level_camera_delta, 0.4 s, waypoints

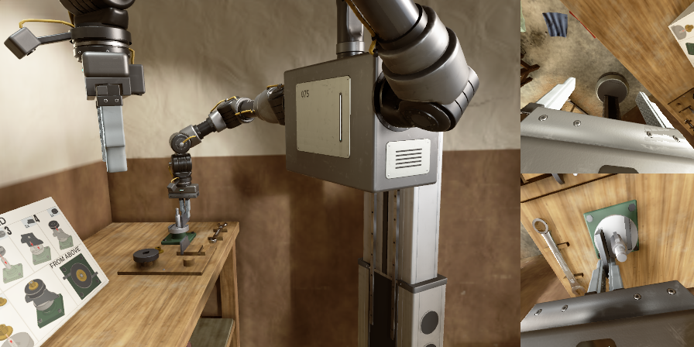R -309 393 1446, 0 100 5, -100 0 9, 7. L -190 50 477, 0 100 0, -42 0 91, 110. Base. Camera 489, -1 16 99, 100 4 0

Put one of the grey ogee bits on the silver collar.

R500504500500500500493 L500500500 B500500500
